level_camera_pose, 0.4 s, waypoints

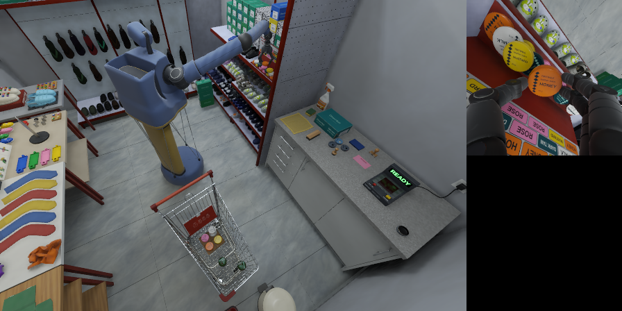R 353 960 1947, 8 99 13, -95 3 32, 59, tips 0 -41 176, 15 41 178, -15 40 178. Base. Camera 2178, 1 80 60, 100 -2 0
R588740737508599513405503532059t500500500i500500500m500500500 B500500500

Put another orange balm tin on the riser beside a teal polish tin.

R592744739509599513405504532045t500512498i500490499m500490499
